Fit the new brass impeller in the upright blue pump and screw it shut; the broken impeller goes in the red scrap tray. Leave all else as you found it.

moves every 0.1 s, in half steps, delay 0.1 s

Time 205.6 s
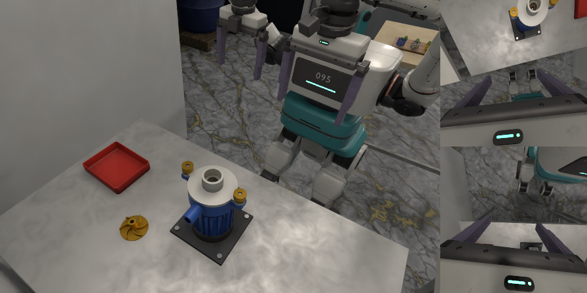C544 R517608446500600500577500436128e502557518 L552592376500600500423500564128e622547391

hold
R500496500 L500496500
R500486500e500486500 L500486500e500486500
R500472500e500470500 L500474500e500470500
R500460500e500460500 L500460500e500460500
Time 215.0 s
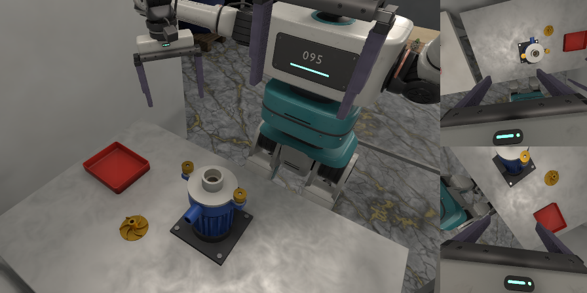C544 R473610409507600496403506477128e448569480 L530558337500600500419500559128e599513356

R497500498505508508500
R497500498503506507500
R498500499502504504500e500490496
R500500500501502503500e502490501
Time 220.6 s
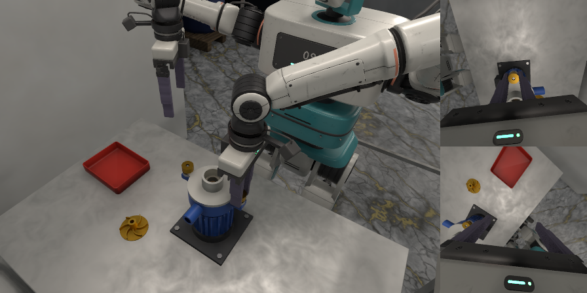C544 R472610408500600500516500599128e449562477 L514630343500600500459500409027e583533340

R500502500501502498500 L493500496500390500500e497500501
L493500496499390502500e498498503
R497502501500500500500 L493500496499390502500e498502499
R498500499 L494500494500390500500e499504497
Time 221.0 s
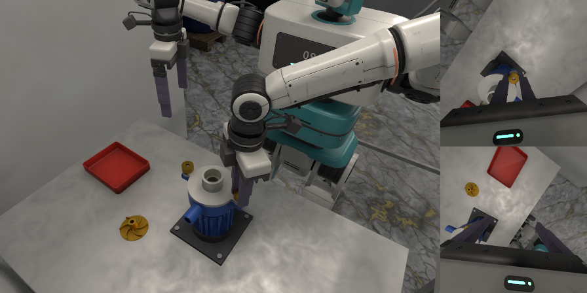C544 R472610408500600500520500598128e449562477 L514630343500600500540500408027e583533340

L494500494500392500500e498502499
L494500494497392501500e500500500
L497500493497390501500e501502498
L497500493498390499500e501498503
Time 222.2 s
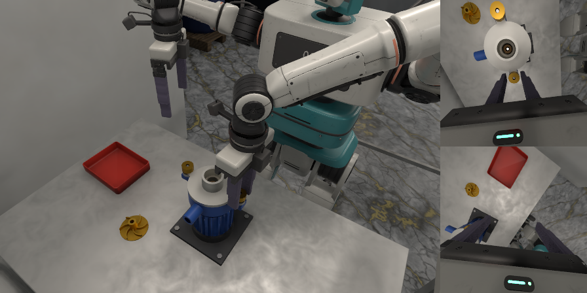C544 R472610408500600500519500598128e449562477 L514630342500600500561500579039e582530343

L500500500
L500500500500508500500
L500500500500548500500
L500500500501588498500
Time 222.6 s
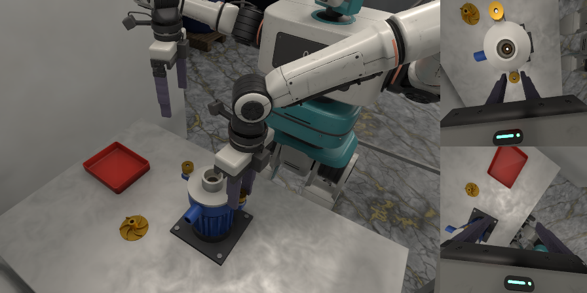C544 R472610408500600500519500598128e449562477 L514630342500600500567500574039e582530343

L500500500500606500500
L500500500500610500500
L500500500500610500500
L498500499500608500500
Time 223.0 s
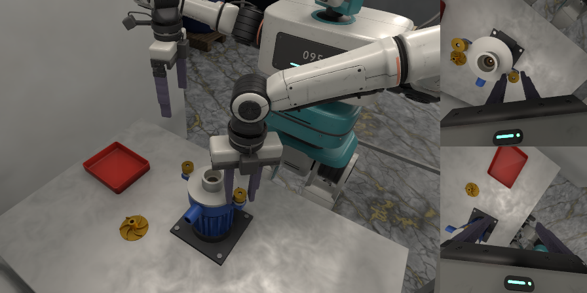C544 R472610408500600500519500598128e449562477 L514630342500600500600500503039e584536337

L500500500500608500500
L500500500500608500500
L500502500500610500500
L500500500500610500500
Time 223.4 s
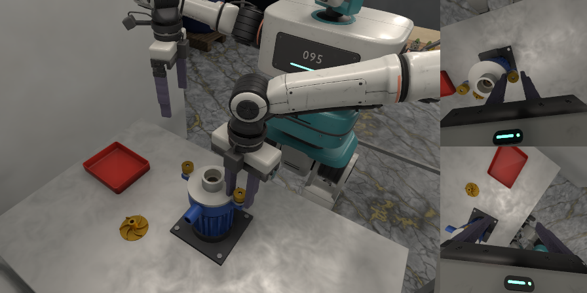C544 R472610408500600500519500598128e449562477 L514630342500600500569500428039e585542331

L499500502500608500500e503520488
L499500502500608500500
L500500500500610500500
L500500500500610500500
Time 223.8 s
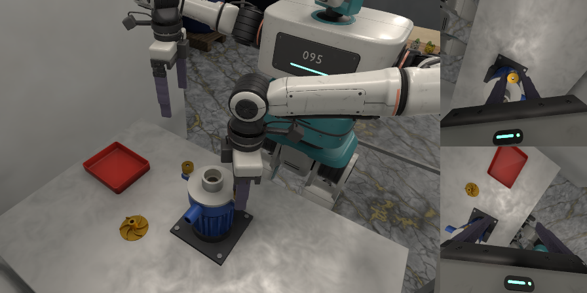C544 R472610408500600500520500598128e449562477 L514630342500600499493499400039e586547328

L500500500500608500500e501518491
L499500502500608500500
L500500500500610500500
L500502500501610498500
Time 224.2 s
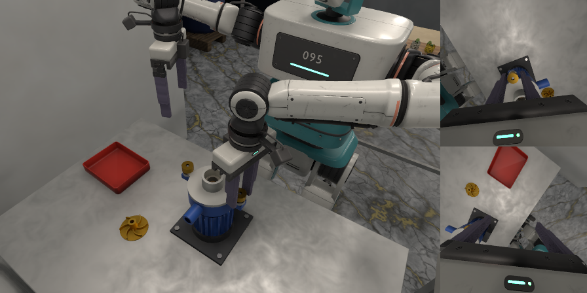C544 R472610408500600500520500598128e449562477 L514630342499600499421499438039e587552325

L500500500500608500500e499516494
L499500502500608500500
L500500500500610500500
L500500500500610500500
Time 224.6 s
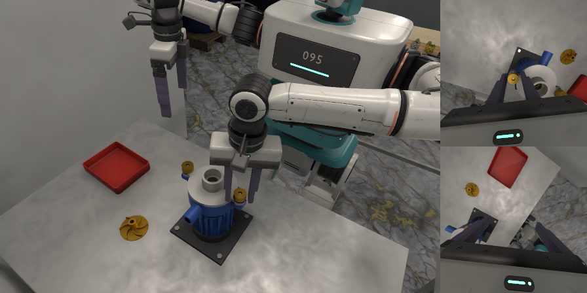C544 R472610408500600500520500598128e449562477 L514630342500600500402500517039e587556324

L500500500500608500500e499510497
L499500502500608500500
L500500500498610499500
L500500500498604499461
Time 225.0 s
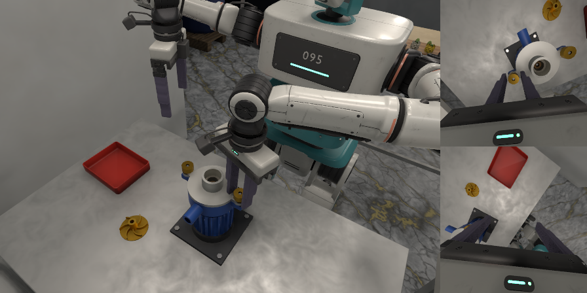C544 R472610408500600500520500598128e449562477 L514630342500600500447499585039e587560323

L500502500500568500500
L500500500500532500500
hold
hold
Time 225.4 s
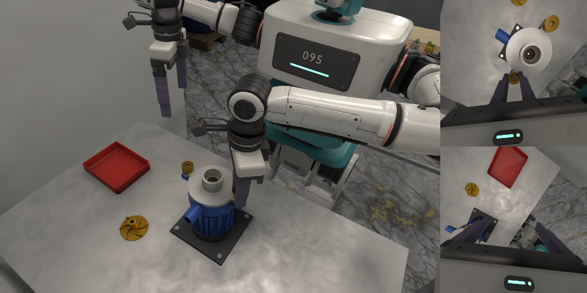C544 R472610408500600500520500598128e449562477 L514630343500600500488500599027e586562322

hold
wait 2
L501500498500454500500
L499500497500408500500e502482504
L501500498500392500500
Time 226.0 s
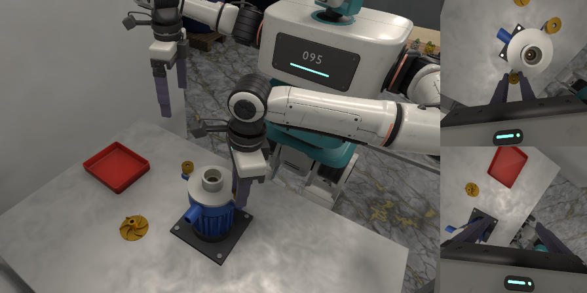C544 R472610408500600500519500598128e449562477 L514630342500600500474500597027e586562322

L500500500500390500500
L500500500500390500500
L500500500500390500500
L497500501500390500500e497480508
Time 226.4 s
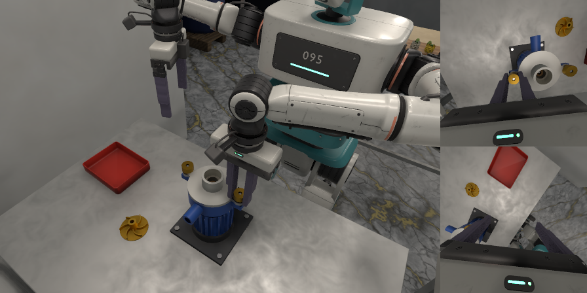C544 R472610408500600500519500598128e449562477 L514630342500600500411500546027e587558323

L497500501500392500500
L497500501500392500500
L497500501500390500500
L494500501500390500500e495478511
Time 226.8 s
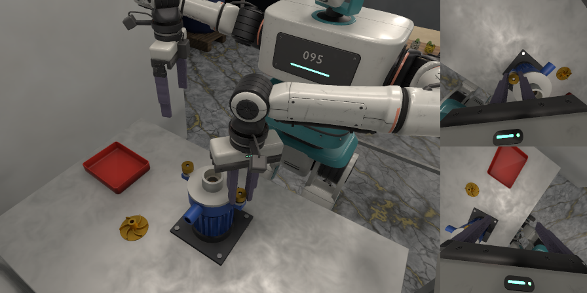C544 R472610408500600500519500598128e449562477 L514630342500600500406500465027e587554324

L494500501500390500500
L494500501500390500500
L494500499500390500500
L494500499500390500500e495474516
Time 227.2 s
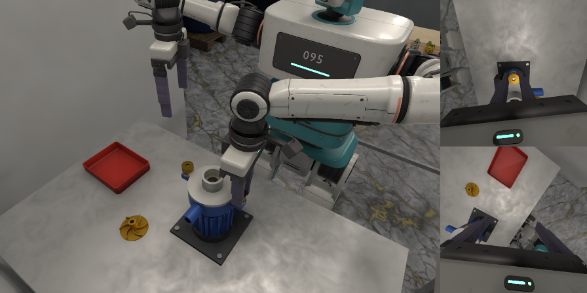C544 R472610408500600500519500598128e449562477 L515630342500600500464500407027e587550326

L492500497499392502500
L492500497499392502500
L493500496499390502500
L493500496499390502500
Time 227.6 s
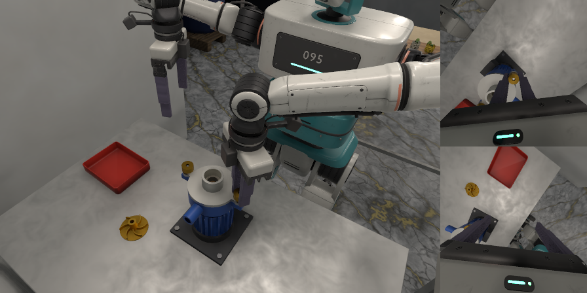C544 R472610408500600500520500598128e449562477 L515630343501600500545500410027e586545329

L493500496500390500500e492472524
L494500494498390499500
L494500494498390499500
L497500493498390499500
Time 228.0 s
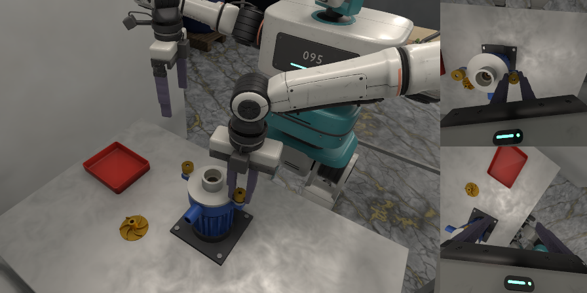C544 R472610408500600500520500598128e449562477 L514630343500600501596500473027e585539334

L497500493498390499500
L497500493498390499500
L499500494498398499512
L499500494498436499500
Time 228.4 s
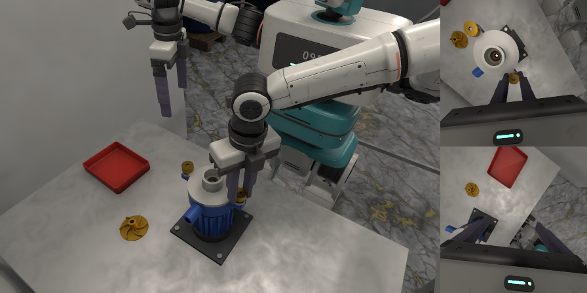C544 R472610408500600500520500598128e449562477 L514630343500600501584500554027e584534339

hold
hold
hold
hold
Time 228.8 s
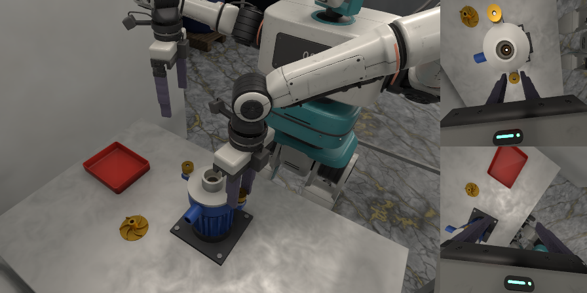C544 R472610408500600500519500598128e449562477 L514630342499600500565500576039e583532341

L502500501501508498500
L500500500501542498500
L500500500500580500500
L500500500499598502500
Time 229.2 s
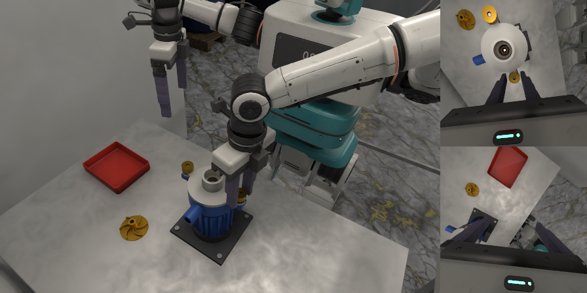C544 R472610408500600500519500598128e449562477 L514630342500600501576499565039e583533340

L500500500500602500500
L500500500500602500500e504520482
L498502499500600500500
L500502500500600500500
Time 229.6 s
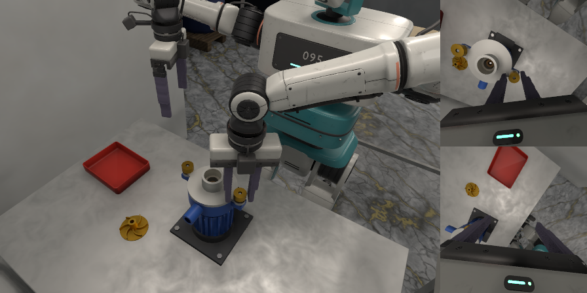C544 R472610408500600500519500598128e449562477 L514630342500600500600500495039e584538335

L500500500500602500500
L500500500500602500500
L500500500500600500500
L500500500500600500500
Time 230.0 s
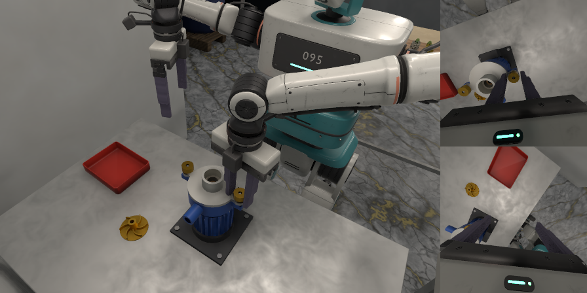C544 R472610408500600500520500598128e449562477 L514630342500600500567500426039e585543331

L500500500500602500500e503518488
L500500500500602500500
L500500500500600500500
L500500500500600500500
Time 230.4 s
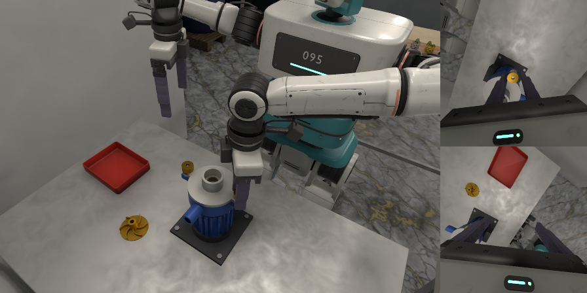C544 R472610408500600500519500598128e449562477 L514630342500600499496499400039e586548328

L500500500500602500500e503516492
L502500501500602500500
L500500500500600500500
L500500500501600498500
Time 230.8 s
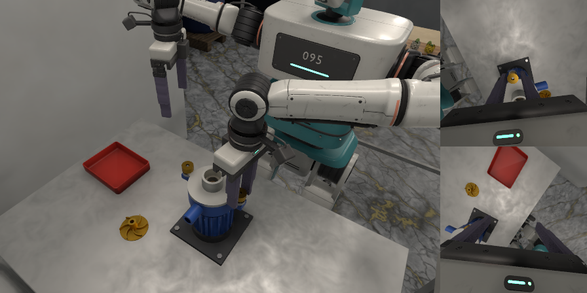C544 R472610408500600500520500598128e449562477 L514630342500600499427499431039e587552325

L498500499500602500500
L500502500500602500500e500512496
L500500500500600500500
L499500502500600500500
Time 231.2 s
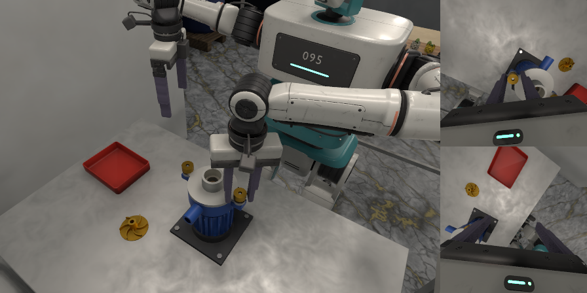C544 R472610408500600500520500598128e449562477 L514630342499600500400499502039e587556324

L500500500500596500461
L500500500498564499500
L500500500498530499500
L499500502500510500500
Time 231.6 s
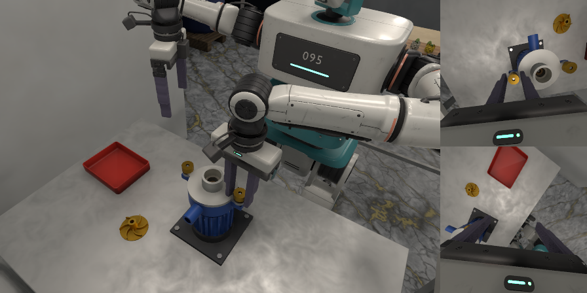C544 R472610408500600500519500598128e449562477 L514630342500600500422500562028e587559323

hold
hold
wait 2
L500500500500454500500
L500500500500408500500e500484504
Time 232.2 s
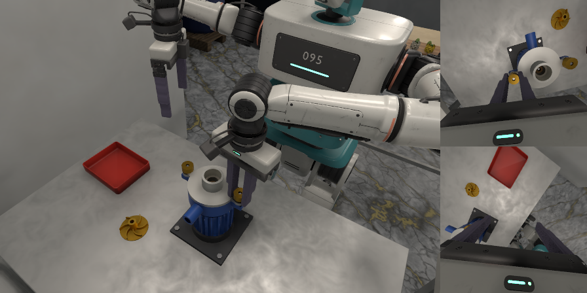C544 R472610408500600500519500598128e449562477 L514630342500600500425500566027e586560323

L499500502500392500500
L499500502500390500500
L499500502500390500500e500480507
L497500501500392500500
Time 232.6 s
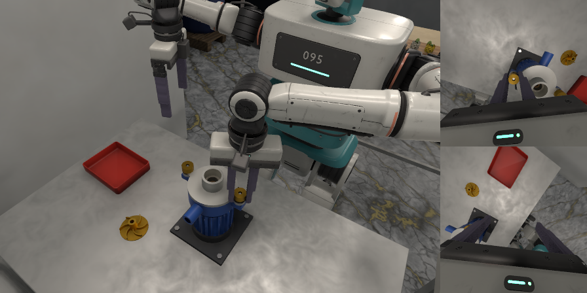C544 R472610408500600500519500598128e449562477 L514630342500600500400500495027e587556324

L496500502500392500500
L496500502500390500500e498478511
L494500501499390502500
L494500501499390502500
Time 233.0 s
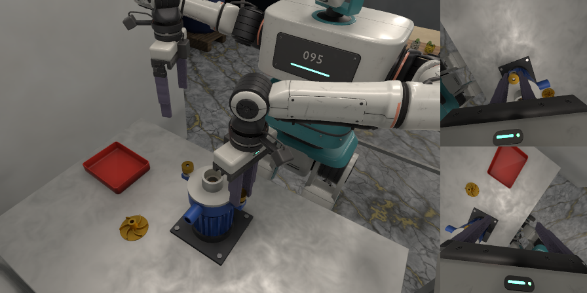C544 R472610408500600500519500598128e449562477 L515630342500600500437500423027e587552326

L494500501500390500500
L494500499499390502500e496476514
L494500499499390502500
L494500499499390502500
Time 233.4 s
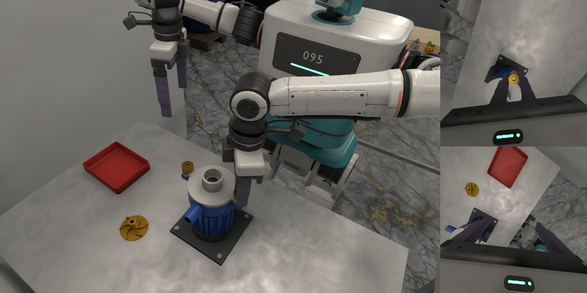C544 R472610408500600500520500598128e449562477 L515630343501600500515500401027e586547328

L494500499499390502500e495472520
L495500497500392500500
L495500497498392499500
L496500495498390499500
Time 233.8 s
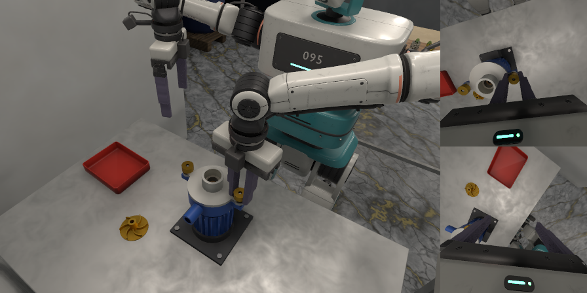C544 R472610408500600500520500598128e449562477 L515630343500600501583500445027e586542332

L496500495498390499500
L496500495498390499500
L496500495498390499500e488470530
L499500494498390499500
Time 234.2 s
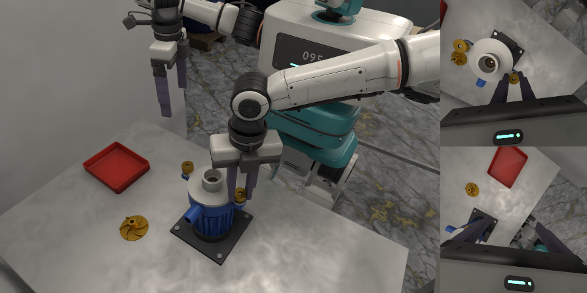C544 R472610408500600500520500598128e449562477 L514629343500600501597500525027e584536336

L499500494498390499500
L499500494500398500512
L500500496500436500500
hold
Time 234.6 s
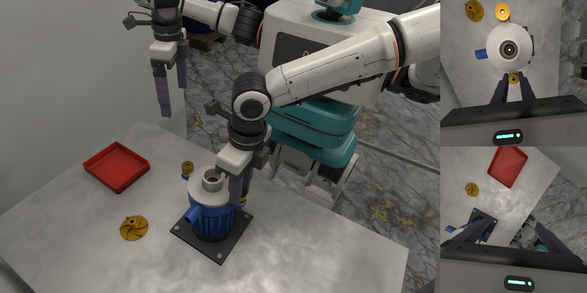C544 R472610408500600500519500598128e449562477 L514629343499600501548500588027e582530343

hold
L500500500501508498500
L500500500499546497500
L500502500500588500500
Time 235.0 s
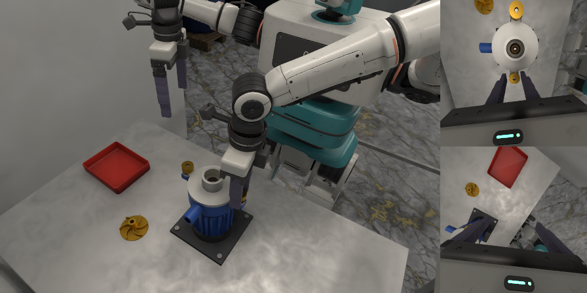C544 R472610408500600500519500598128e449562477 L514629342500600501541500591039e582530343

L500500500500606500500
L500500500500610500500
L500500500500610500500
L500500500500608500500
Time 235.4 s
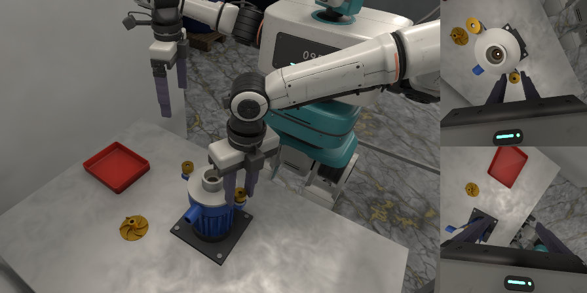C544 R472610408500600500519500598128e449562477 L514629342500600500592499539039e584535337

L500500500500608500500e507520481
L500500500500610500500
L502500501500610500500
L500500500500608500500
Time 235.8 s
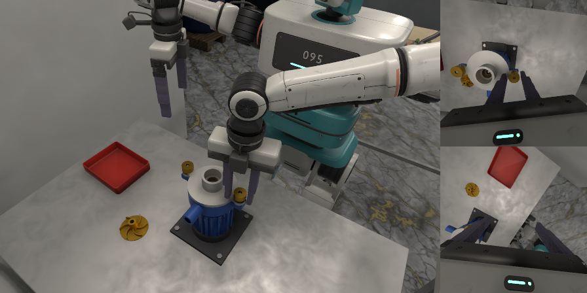C544 R472610408500600500519500598128e449562477 L514629342501600500591499458039e585541332

L500502500502608501500
L500502500500610500500
L500500500500610500500e502520489
L500498500500608500500
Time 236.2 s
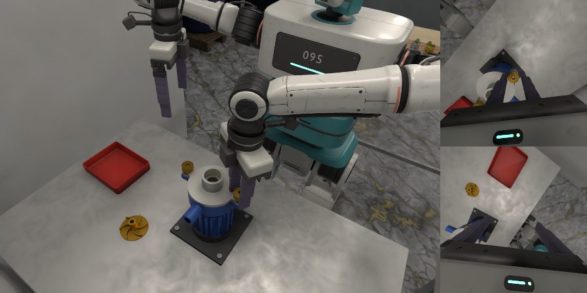C544 R472610408500600500519500598128e449562477 L514630342500600500529500404039e586547328

L500500500500608500500
L500502500500610500500
L500502500500610500500e500516493
L500500500500608500500
